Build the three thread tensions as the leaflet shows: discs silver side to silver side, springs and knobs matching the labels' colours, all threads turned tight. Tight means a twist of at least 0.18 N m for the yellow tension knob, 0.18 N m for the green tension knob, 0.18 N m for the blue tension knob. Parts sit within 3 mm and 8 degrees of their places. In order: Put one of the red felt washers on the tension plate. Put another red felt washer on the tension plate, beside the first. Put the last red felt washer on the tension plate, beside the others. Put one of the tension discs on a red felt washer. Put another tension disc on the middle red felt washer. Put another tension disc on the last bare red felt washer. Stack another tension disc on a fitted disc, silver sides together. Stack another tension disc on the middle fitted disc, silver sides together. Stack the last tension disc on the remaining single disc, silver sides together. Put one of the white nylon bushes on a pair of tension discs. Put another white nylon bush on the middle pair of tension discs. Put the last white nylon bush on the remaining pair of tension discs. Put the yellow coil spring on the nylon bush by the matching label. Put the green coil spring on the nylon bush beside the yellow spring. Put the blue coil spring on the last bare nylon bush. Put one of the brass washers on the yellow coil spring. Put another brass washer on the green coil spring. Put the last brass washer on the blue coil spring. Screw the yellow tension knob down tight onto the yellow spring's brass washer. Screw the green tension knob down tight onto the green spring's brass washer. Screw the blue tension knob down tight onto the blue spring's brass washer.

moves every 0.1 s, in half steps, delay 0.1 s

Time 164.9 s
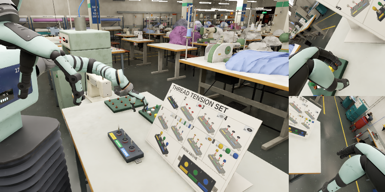C522 R460529323500600500599500484081t513490603i518589604m503590605e378511288 L494611484503600500400503501032t513483604i520438605m505438605e417562538

L541506595500508500500
L543512592502508499500
L539522578502506499500
L531534559500504500500
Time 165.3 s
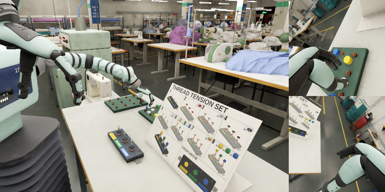C522 R461529323500600500599500484081t513490603i518589604m503590605e378511288 L503614504502600500400502506032t513483604i520438605m505438605e414558540

L517536532
L504528509
L497516499
hold
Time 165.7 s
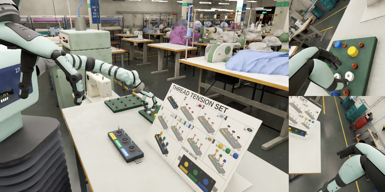C522 R461529323500600500599500484081t513490603i518589604m503590605e378511288 L506621508502600499400502507032t513483604i520438605m505438605e415562539

hold
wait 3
L499496498
hold
hold
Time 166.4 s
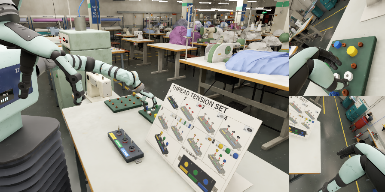C522 R461529323500600500599500484081t513490603i518589604m503590605e378511288 L506621508502600500400502507032t513483604i520438605m505438605e415562539

L497506499t500498500i500503500m500502500
L497516499t500496500i500502500m500501500
L497520499t500498500m500501500
L497520499t500497500i500501500m500501500
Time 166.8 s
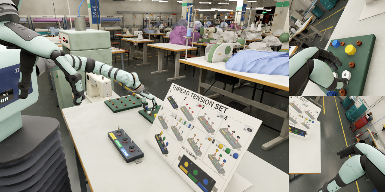C522 R461529323500600500599500484081t513490603i518589604m503590605e378511288 L506625508502600499400502507028t513481604i520440605m505440605e415564538

L497516499501500497500t500494499i499503499m500503499
L499510498t500501500i500501500m501500500
L497504499
Lm500499501
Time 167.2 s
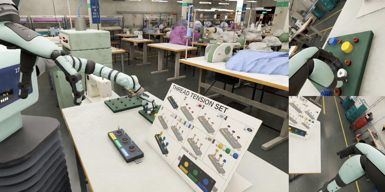C522 R461529323500600500599500484081t513490603i518589604m503590605e378511288 L506628508503600500400503507026t513480604i520441605m506441605e415566538

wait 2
Lt500496500i500505500m500505500
hold
Lt500496500i500505500m500505500
Lt500496500i500505500m500505500
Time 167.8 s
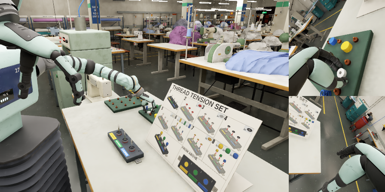C522 R460529323500600500599500484081t513490603i518589604m503590605e378511288 L506628508503600500400503507021t513478604i520445605m505444605e415566538

Li500505500m500505500
Lt500496500i500505500m500506500
Lt500501500i500505500m500501500
Lt500497499i499501499m500502498
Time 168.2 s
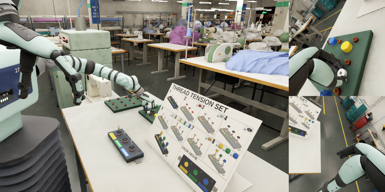C522 R460529323500600500599500484081t513490603i518589604m503590605e378511288 L506628508503600500400503507015t513477605i520449606m505449606e415566538

Lt500492498i499502499m500503498
Lt501490498i499502499m500504498
L500492500
L500486500i499504499
